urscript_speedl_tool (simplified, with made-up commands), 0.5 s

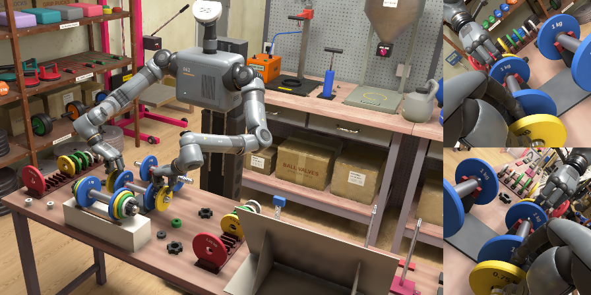R -385 854 1507, 10 99 -5, 87 -11 -48, 17, tips 16 28 123, 25 62 125, 6 61 124, -14 43 57. L -177 850 1393, -12 99 7, 87 14 -48, 17, tips 17 -29 123, 25 -63 124, 6 -61 124, -13 -42 57. Base. Camera 972, 2 43 90, 100 -5 0

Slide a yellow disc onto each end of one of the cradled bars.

right: speedl(in_tool([-0.001, 0.003, -0.058, -0.01, 0.01, 0.08]), a=5)
right: rq_move(145)
right: set_thumb([0.002, -0.007, 0.000])
right: set_index([0.000, 0.010, 0.000])
right: set_middle([0.000, 0.028, -0.001])
right: set_ring([0.001, -0.002, 0.013])
left: speedl(in_tool([-0.002, -0.005, -0.056, 0.00, 0.00, -0.08]), a=5)
left: rq_move(147)
left: set_thumb([0.000, 0.007, 0.001])
left: set_index([0.000, -0.010, -0.001])
left: set_middle([0.000, -0.025, -0.002])
left: set_ring([0.001, 0.002, 0.013])
set_base([0.000, 0.000, 0.000])
